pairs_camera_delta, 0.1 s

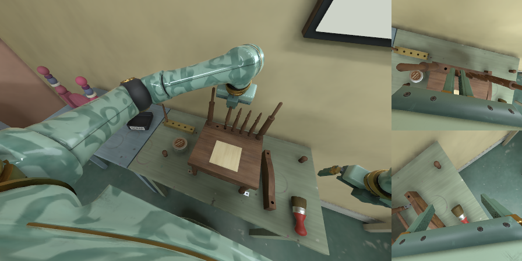R 490 183 436, 23 38 90, 73 54 -42, 110. L 138 -98 500, 14 26 96, 93 29 -22, 11. Base. Head 21 52. Camera 648, 0 -62 -79

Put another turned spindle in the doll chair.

R: position x=+0 y=+0 z=+0 | L: position x=+0 y=+1 z=+4 rotation rx=+0.1 ry=+0.2 rz=-0.1 grip=-11 | base forward=+0 left=+0 turn_left=+0.0
